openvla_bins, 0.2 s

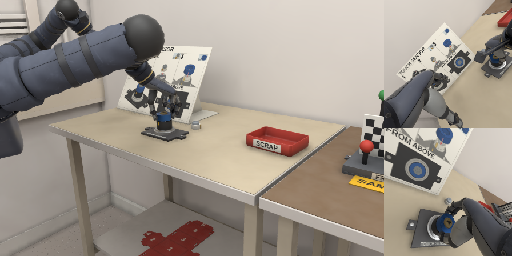R -93 -43 1113, 3 95 30, 89 -16 42, 42, tips 16 18 124, 24 74 125, 6 75 125, -9 40 60, -21 40 55. L -302 -214 1190, 3 95 30, -82 19 -53, 96, tips 15 12 123, 21 -106 124, 4 -106 125, -13 -107 122, -28 -104 102. Base. Camera 1209, -3 -95 -30

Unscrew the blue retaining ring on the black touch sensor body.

128 128 128 126 52 105 70 128 128 128 128 128 128 128 128 128 128 128 127 128 129 127 128 128 128 128 128 128 255 128 128 128 128 128 128 128 128 128 128 128 128 128 128 128 128 128 128
